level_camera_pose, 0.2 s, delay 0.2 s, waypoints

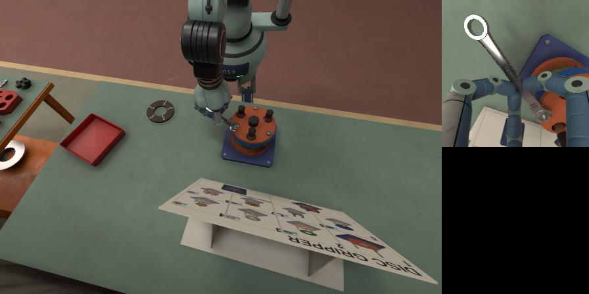R -26 506 376, 4 100 3, 97 -3 -26, 8, tips 0 -9 133, 17 9 133, -7 2 133. Base. Camera 614, -2 88 48, 100 2 0
R493627344504600503597497474008t500500500i500500500m500500500 B500500500

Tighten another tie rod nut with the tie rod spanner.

R493627344505600504598496480000t500504498i495497497m505499497
